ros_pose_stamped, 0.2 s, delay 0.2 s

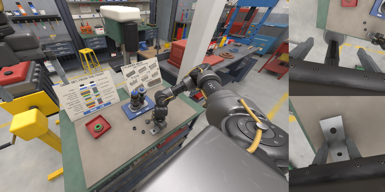R 390 -357 25, 0 0 -100, 100 -2 0, 43. L 454 56 555, 0 0 -100, 0 -100 0, 110. Base. Head -35 43. Camera 118 -48 724, 60 -42 -68, -57 -82 0
right_pose: {position: {x: 0.3896, y: -0.3567, z: 0.0255}, orientation: {x: -0.715, y: -0.699, z: 0.001, w: 0.002}}
right_gripper: {position: 0.0432}
left_pose: {position: {x: 0.4539, y: 0.0560, z: 0.5548}, orientation: {x: 1.000, y: 0.000, z: 0.000, w: 0.000}}
left_gripper: {position: 0.1100}
base: {forward: 0.0000, left: 0.0000, turn_left: 0.000}
head: {pan: -0.610, tilt: 0.749}

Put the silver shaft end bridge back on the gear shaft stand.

right_pose: {position: {x: 0.3994, y: -0.3572, z: 0.0922}, orientation: {x: -0.716, y: -0.698, z: 0.000, w: 0.002}}
right_gripper: {position: 0.0335}
left_pose: {position: {x: 0.4540, y: 0.0559, z: 0.5547}, orientation: {x: 1.000, y: 0.000, z: 0.000, w: 0.000}}
